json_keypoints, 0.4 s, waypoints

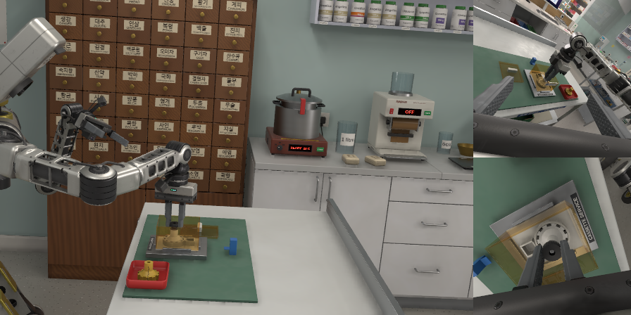R 506 -280 930, 0 0 -100, -83 56 0, 25. L 388 26 1113, 48 -84 -24, -75 -54 38, 110. Camera 3 -1825 1540, 39 89 -24, 92 -39 7
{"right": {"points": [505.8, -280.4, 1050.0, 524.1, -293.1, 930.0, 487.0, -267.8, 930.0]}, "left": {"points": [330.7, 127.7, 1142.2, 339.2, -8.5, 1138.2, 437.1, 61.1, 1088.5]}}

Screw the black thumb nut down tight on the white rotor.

{"right": {"points": [506.4, -279.8, 1049.4, 534.7, -279.6, 929.3, 477.8, -280.2, 929.4]}, "left": {"points": [330.7, 127.8, 1142.2, 339.2, -8.4, 1138.2, 437.1, 61.3, 1088.5]}}
